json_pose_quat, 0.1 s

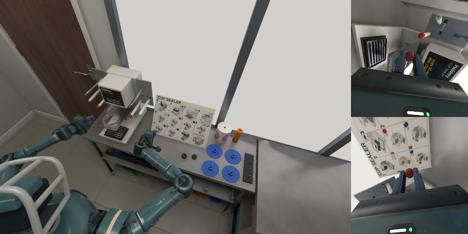R 618 -177 159, 86 -8 -50, -49 5 -87, 20. L 599 230 206, 89 -8 -44, 44 -3 90, 20. Base. Camera 22 -426 1077, 63 12 -76, 22 -98 3
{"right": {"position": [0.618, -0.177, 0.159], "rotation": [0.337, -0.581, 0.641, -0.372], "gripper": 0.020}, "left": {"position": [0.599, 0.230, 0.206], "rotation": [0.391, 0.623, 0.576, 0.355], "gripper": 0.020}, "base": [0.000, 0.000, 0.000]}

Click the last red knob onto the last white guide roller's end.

{"right": {"position": [0.628, -0.136, 0.178], "rotation": [0.388, -0.549, 0.605, -0.426], "gripper": 0.000}, "left": {"position": [0.631, 0.265, 0.211], "rotation": [0.445, 0.587, 0.542, 0.404], "gripper": 0.000}}
